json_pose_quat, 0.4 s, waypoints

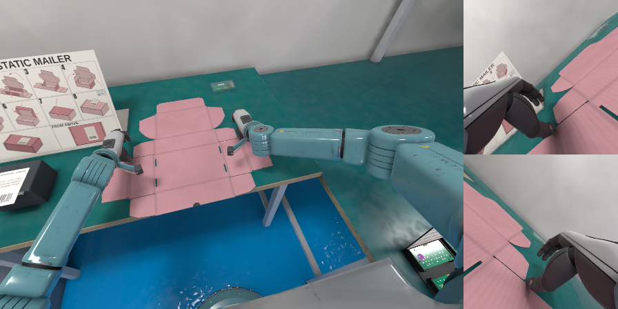R 656 -172 30, 47 0 -88, 88 1 47, 50, tips 14 15 124, 21 80 126, 4 80 125. L 652 217 31, 47 0 -88, -88 -1 -47, 50, tips 15 -15 124, 21 -80 126, 4 -81 125. Base. Head -14 52. Camera 144 -19 547, 60 -15 -78, -25 -97 0
{"right": {"position": [0.656, -0.172, 0.030], "rotation": [0.173, 0.683, 0.688, 0.171], "gripper": 0.050, "thumb": [0.014, 0.015, 0.124], "index": [0.021, 0.080, 0.126], "middle": [0.004, 0.080, 0.125]}, "left": {"position": [0.652, 0.217, 0.031], "rotation": [0.171, -0.689, 0.684, -0.171], "gripper": 0.050, "thumb": [0.015, -0.015, 0.124], "index": [0.021, -0.080, 0.126], "middle": [0.004, -0.081, 0.125]}, "base": [0.000, 0.000, 0.000], "head": [-0.251, 0.901]}

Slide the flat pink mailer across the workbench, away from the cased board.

{"right": {"position": [0.600, -0.155, 0.029], "rotation": [0.169, 0.684, 0.689, 0.168], "gripper": 0.057, "thumb": [0.016, 0.008, 0.124], "index": [0.021, 0.081, 0.126], "middle": [0.004, 0.079, 0.125]}, "left": {"position": [0.596, 0.232, 0.029], "rotation": [0.169, -0.689, 0.684, -0.169], "gripper": 0.057, "thumb": [0.015, -0.008, 0.125], "index": [0.021, -0.081, 0.126], "middle": [0.004, -0.081, 0.126]}, "base": [0.001, 0.000, 0.000]}
